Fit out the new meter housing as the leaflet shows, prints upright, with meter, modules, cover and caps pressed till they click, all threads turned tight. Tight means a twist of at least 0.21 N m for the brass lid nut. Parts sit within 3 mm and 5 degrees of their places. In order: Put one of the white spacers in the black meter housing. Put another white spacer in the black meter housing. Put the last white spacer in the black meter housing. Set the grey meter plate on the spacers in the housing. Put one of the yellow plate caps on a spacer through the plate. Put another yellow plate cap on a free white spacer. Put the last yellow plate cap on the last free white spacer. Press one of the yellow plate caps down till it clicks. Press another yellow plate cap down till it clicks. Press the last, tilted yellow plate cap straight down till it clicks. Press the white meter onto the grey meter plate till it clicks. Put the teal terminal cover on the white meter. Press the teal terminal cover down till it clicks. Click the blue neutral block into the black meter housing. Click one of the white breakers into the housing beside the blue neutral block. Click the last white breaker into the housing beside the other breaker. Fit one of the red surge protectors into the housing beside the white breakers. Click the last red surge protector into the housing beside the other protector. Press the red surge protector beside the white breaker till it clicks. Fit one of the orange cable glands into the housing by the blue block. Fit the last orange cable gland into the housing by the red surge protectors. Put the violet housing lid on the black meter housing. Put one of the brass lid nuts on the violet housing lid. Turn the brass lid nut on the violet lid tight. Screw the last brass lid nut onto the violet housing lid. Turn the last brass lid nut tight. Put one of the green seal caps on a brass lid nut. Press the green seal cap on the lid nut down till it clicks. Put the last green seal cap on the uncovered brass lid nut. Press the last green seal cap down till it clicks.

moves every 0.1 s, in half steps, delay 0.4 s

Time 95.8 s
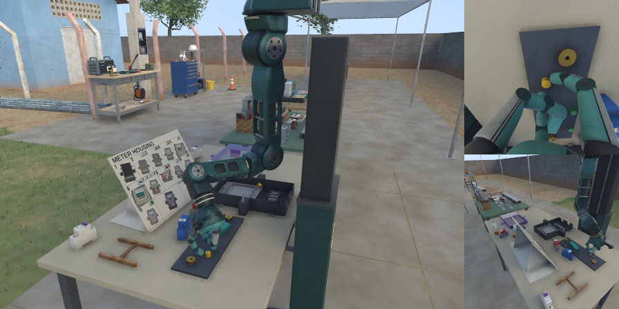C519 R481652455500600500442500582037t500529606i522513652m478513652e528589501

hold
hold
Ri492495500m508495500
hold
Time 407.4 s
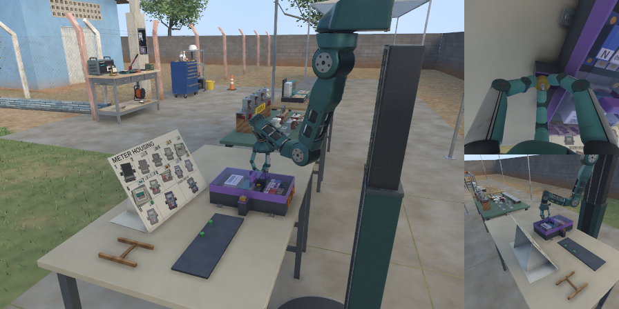C519 R534641589493599491440489421019t500483651i517510652m486508651e569598531

Ri501500500m499500500
Rt500499500i501501500m499501500
Rt500499499i501501499m499501499
Rt500498499i502501499m498501499
Rt500493500i505503500m493504500
Rt500493501
Rt500496501i503502500m495503501
Rt500499501i502501501
R501500496500486500500i502501501
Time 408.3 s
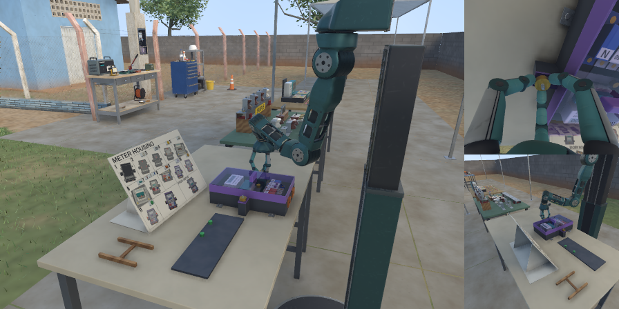C519 R534641589493599491440489421027t500479651i520512652m483510651e569598531

R500498494500462500500i502501501
R500498494500438500500i502501500
R499500498500426500500i501500500
R500500500500432500500
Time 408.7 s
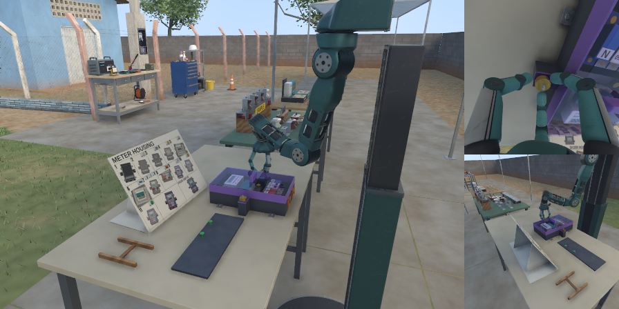C519 R534641589493599491441488420037t500473652i523513652m477513652e569598530

R500500500500448500500i499500500
R499502496498470501500m498501501
R500502494500488500500m496502501
Rm495503502
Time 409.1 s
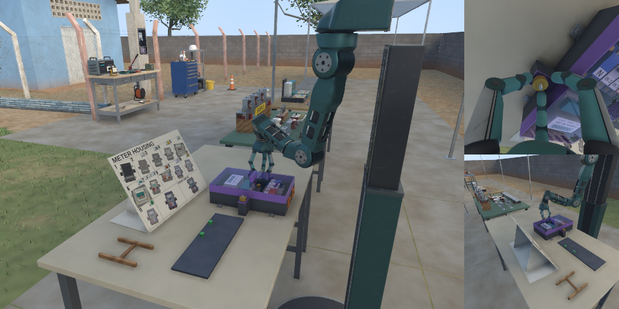C519 R534641588498599489483489402038t500473653i524514653m478513652e572599527

Rm494503502
R500502492t500501500m496502502
Rt500506500i495497500m502499501
Rt500512500i490494500m508496501
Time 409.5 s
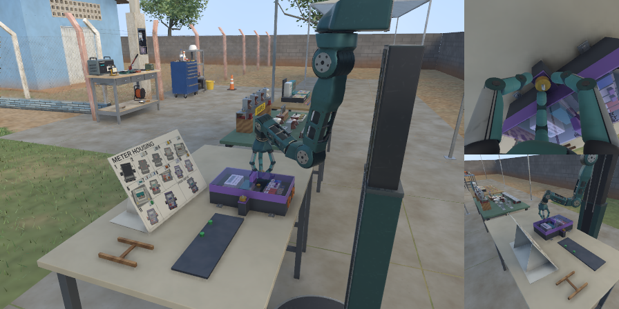C519 R534640589500599489501489401035t500473653i524514653m480512651e573599527

Rt500511500i489494500m504498500
Rt500503500i495497500
Rt500510495i490494494m511494494
Rt500523487i475485482m527485482
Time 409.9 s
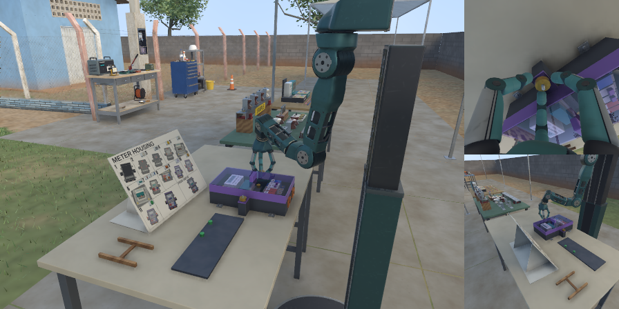C519 R534640589500599488501488401031t500476653i522513653m481511652e573600527

Rt500533479i463479469m538478469
Rt500535476i461477465m540477464
R501500496498510501500t500535476i460477464m540477463
R501500496498524501500
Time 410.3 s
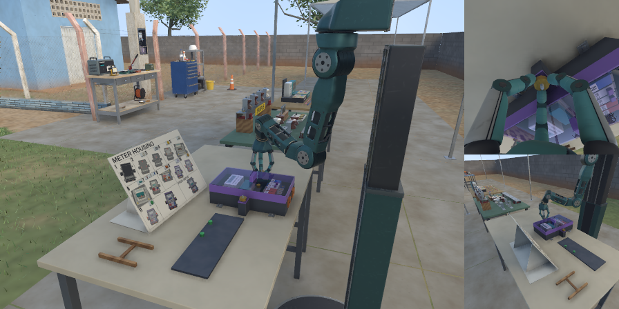C519 R534641588500599489502489401022t500480653i517510653m484509652e573600527

R501500496498534501500
R500498494500538500500
R498498494500540500500
R498500494498540499500
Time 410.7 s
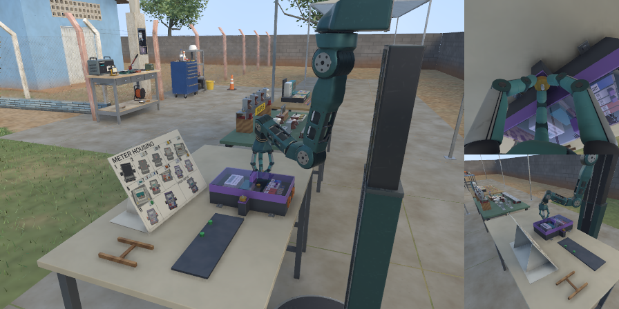C519 R534641588500599489497489401020t500482652i516509652m485509652e573599527

R498498494498538501500
R498498494500538500500
R499500496500534500500
R499500496498524501500
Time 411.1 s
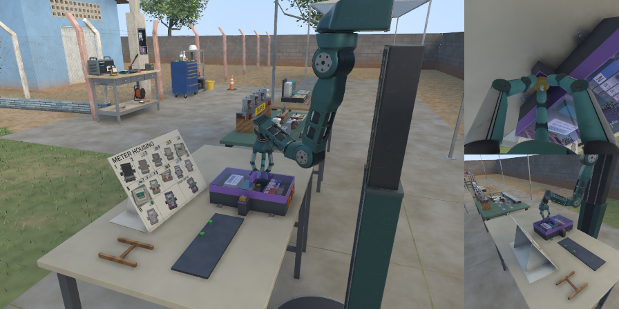C519 R535641588497599489471489405020t500482652i516509652m484509652e571599528

R497498497498518501500
R497498497499516498500
R497498497500516500500
R497498497498516501500
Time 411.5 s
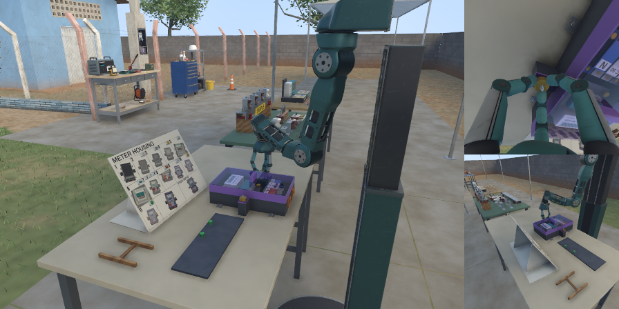C519 R535641588494599490450489414019t500483652i515509652m484509652e570599529

R497498497498512501500
Rt500533478i462479466m541476463
hold
hold
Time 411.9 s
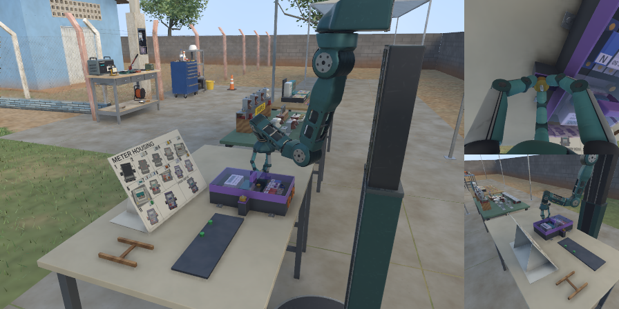C519 R535641588493599491442488419019t500483651i515509652m484509652e569599530

R499500498500500500500
Ri462479466m541475462
Ri462479466m541475462
Rt499533478i462480466m541475462
R500500500500500500500t499533478i461480466m541475462
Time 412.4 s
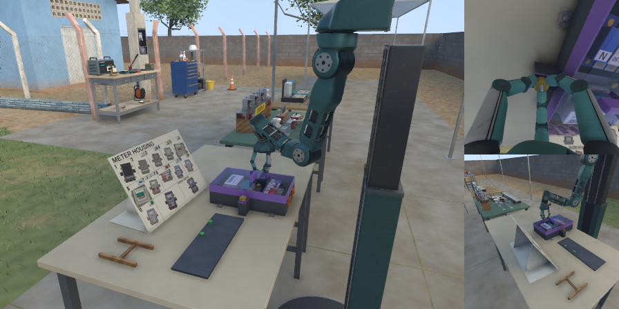C519 R535641588493599491441488420019t500483651i515509652m484509652e569599530

Rt499533478i461480466m541475462
Rt499533478i461480466m541475462
Rt499533478i461480466m541475462
Rt499530481i464481470m538477467
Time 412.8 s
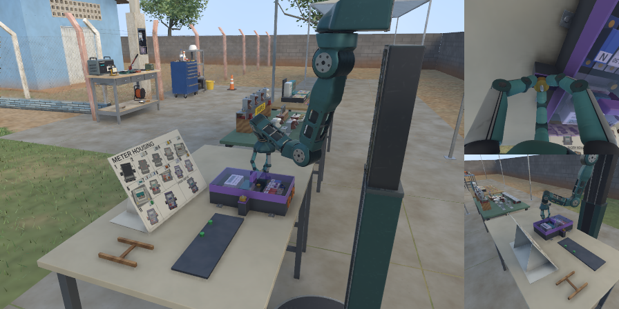C519 R535641588493599491442488419019t500483651i515509652m484510652e570599530

Rt500514493i481491489m520488488
Rt500499500i500500501m501500500
Rt500499500i501500500m499500500
Rt500499500i501501500m499500500
Rt500499499i501501499m499500499
Rt500497499i503502499m498501499
Rt500492500i507504499m494503499
Ri507504500
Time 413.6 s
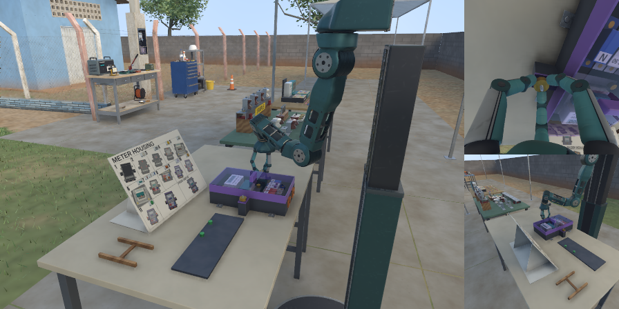C519 R535641588493599491442488420025t500480652i517510652m481511653e569599530

Rt500496501i504503501m497502500
hold
R499500496500488500500
R496500495500462500500i502501501
R495498497500438500500i502501501
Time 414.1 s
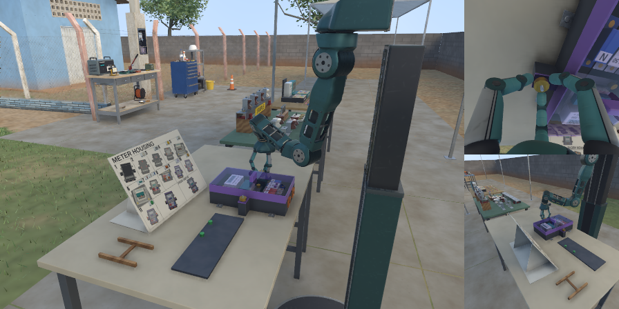C519 R535641588493599491441489420037t500473652i522513651m476514652e569599530

R498498501500426500500
R500500500500434500500i500500499
R500500500500450500500i499500499
R499502496500472500500i499500500m498501501
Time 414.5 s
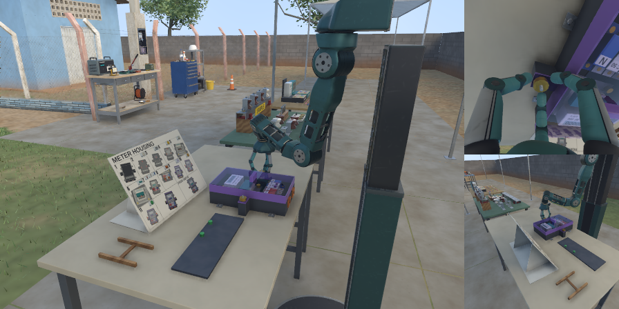C519 R534641588495599489458488410038t500473652i524514653m476514652e571599528

R500502494500488500500
Rm496503502
Rm495503502
Ri499499500m497502502
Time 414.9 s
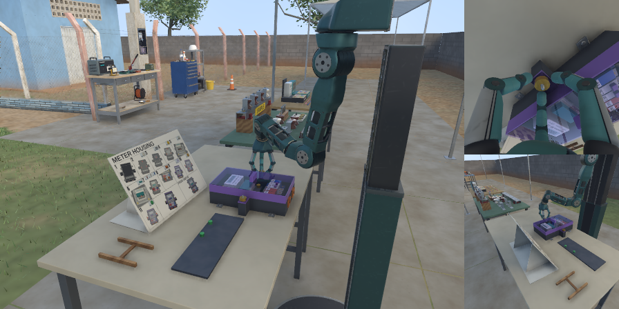C519 R534640589500599488499488401036t500473652i524514652m479512651e573599527

Rt500506500i494496500m503498501
Rt500511501i489494500m508496501
R500502492t500511500m504498500
Rt500505500i497498500m499501500
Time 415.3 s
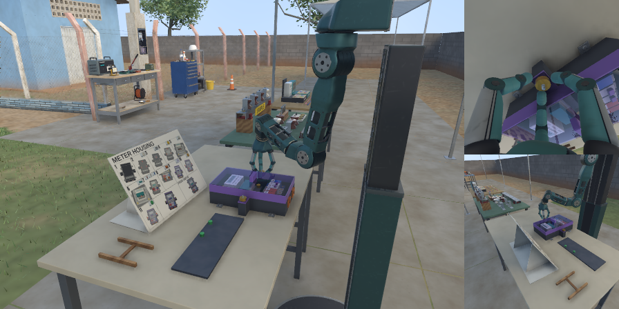C519 R534640589500599489502489401035t500473652i524514653m480512652e573599527

Rt500510495i487492493m512493493
Rt500523487i472484480m528484481
Rt500532478i461478466m539478467
Rt500535476i459477463m540477464
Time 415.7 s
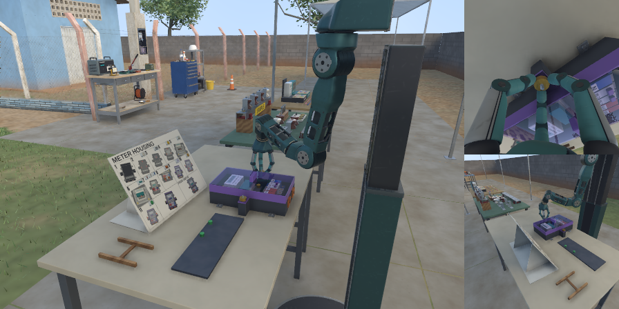C519 R534640588500599489502489401024t500480654i518510654m483510653e573600527

R499500498500512500500t500535476i460477463m540477464
R499498498500526500500
R501498498498534501500
R502498499498536499500i461477464m539477464
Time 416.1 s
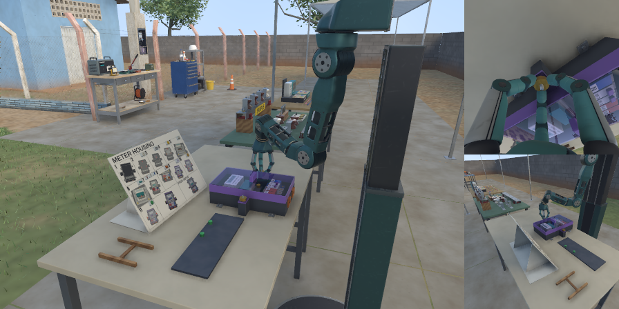C519 R534641588500599488502488401020t500481652i516509652m485509652e573600526

R502498499499536498500
R502498499500538500500
R502498499498532501500
R502500499500496500500i461477465m538477465
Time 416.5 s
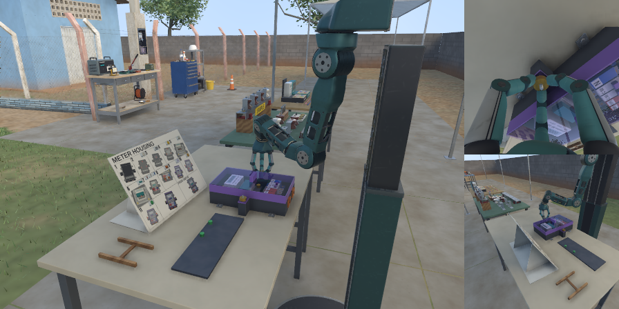C519 R534641588498599489483488402019t500480652i515509652m486508652e572599527

hold
hold
Ri462477465m537477465
Ri462477465m537477465
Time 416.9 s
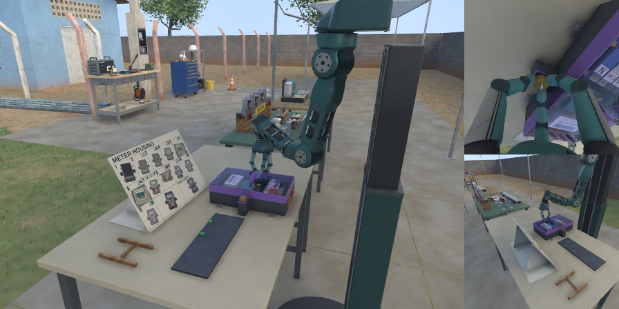C519 R534641588496599489464489408019t500480652i515509652m486508652e571599528

Rt500532480i466479472m533479472
Rt500514493i484490491m516490491
Rt500499500i500500501m500500501
Rt500499500i501500500m499500500
Rt500499500i501501500m499501500
Rt500499500i501501499m499501499
Rt500496499i504502499m497502499
